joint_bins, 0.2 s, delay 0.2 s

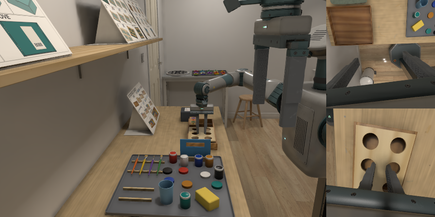R joints 123 85 -125 126 -89 86 -43, 413 -471 60, 0 1 -100, 99 -11 0, 29. L joints 164 55 -122 99 134 -115 42, 395 395 477, 0 0 -100, 0 -100 0, 128. Torso joints 605. Base. Camera 594 861 627, 3 -95 -30, -100 -2 -4

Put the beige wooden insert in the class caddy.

125 128 127 128 125 124 127 0 128 128 128 128 128 128 128 255 128 128 128 128
